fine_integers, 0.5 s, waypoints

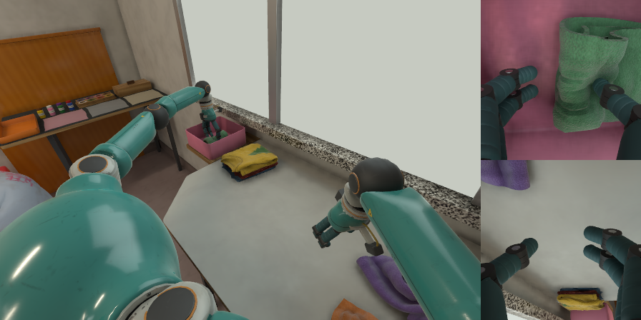R 485 -239 128, 22 26 -94, -91 39 -10, 50, tips 0 -34 145, 12 33 146, -12 33 146. L 637 523 37, 0 -12 -99, 1 -99 12, 61, tips 0 45 146, 12 -33 147, -12 -33 147. Base. Camera 106 -402 598, 49 67 -56, 77 -63 -8
48499,-23908,12760,-15618,23339,1360,4997,0,-3423,14549,1152,3258,14635,-1151,3309,14634,63704,52312,3681,30256,122,6,6074,0,4453,14617,1152,-3331,14691,-1152,-3332,14688,0,0,0

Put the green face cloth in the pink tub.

48498,-23911,12763,-15618,23337,1361,4984,0,-3441,14548,1151,3238,14631,-1152,3339,14636,63930,50956,11330,31355,124,61,5235,0,3608,14607,1152,-3332,14696,-1151,-3340,14693,-2,7,2
